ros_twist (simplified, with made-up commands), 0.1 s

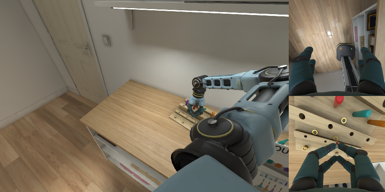R 202 -611 80, -17 7 -98, -92 -37 13, 1, tips 19 -8 130, 19 9 130, -19 5 130, -19 -5 130. L 509 213 341, 0 0 -100, 0 -100 0, 112, tips 19 66 131, 19 -66 131, -19 -66 131, -19 66 131. Base. Head -46 41. Camera 111 -62 633, 52 -54 -66, -72 -70 0

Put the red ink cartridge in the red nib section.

right_twist: {linear: {x: 0.025, y: -0.018, z: 0.021}, angular: {x: -0.20, y: -0.03, z: -1.44}}
right_gripper: {position: 0.000}
right_thumb: {thumb_x: 0.000, thumb_y: 0.000, thumb_z: 0.000}
right_index: {index_x: 0.000, index_y: 0.000, index_z: 0.000}
right_middle: {middle_x: 0.000, middle_y: 0.000, middle_z: 0.000}
right_ring: {ring_x: 0.000, ring_y: 0.000, ring_z: 0.000}
left_twist: {linear: {x: 0.000, y: 0.000, z: 0.000}, angular: {x: 0.00, y: 0.00, z: 0.00}}
left_gripper: {position: 0.112}
left_thumb: {thumb_x: 0.000, thumb_y: 0.000, thumb_z: 0.000}
left_index: {index_x: 0.000, index_y: 0.000, index_z: 0.000}
left_middle: {middle_x: 0.000, middle_y: 0.000, middle_z: 0.000}
left_ring: {ring_x: 0.000, ring_y: 0.000, ring_z: 0.000}
cmd_vel: {linear: {x: 0.000, y: 0.000}, angular: {z: 0.00}}
head: {pan: 0.00, tilt: 0.00}
